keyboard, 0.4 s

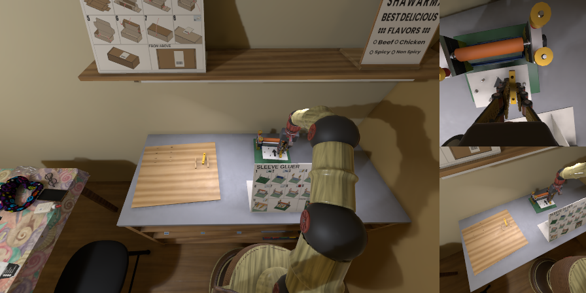R 391 839 618, 0 100 1, 98 0 -19, 13. Base. Camera 932, 0 79 61, 100 0 0

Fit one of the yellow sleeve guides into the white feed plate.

> d1 f5 x13
